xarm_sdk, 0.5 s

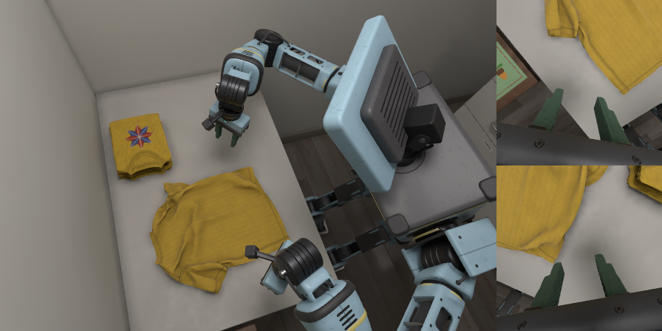R 481 -274 171, 9 8 -99, 65 -76 0, 45. L 481 144 195, 9 -10 -99, -75 -66 0, 45. Base. Camera 646 233 1053, -21 -40 -89, -95 30 8
right.set_servo_cartesian([481.1, -274.4, 171.5, 179.9, -7.0, 40.7])
right.set_gripper_position(351)
left.set_servo_cartesian([481.1, 143.8, 194.7, -179.7, -7.7, -48.4])
left.set_gripper_position(351)
base.move(0.0, 0.0, 0.0)

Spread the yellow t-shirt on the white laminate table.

right.set_servo_cartesian([398.8, -296.0, 178.8, 180.3, -4.6, 34.6])
left.set_servo_cartesian([397.4, 151.3, 204.4, -179.7, -5.0, -40.5])
base.move(-0.2, 0.0, 0.0)
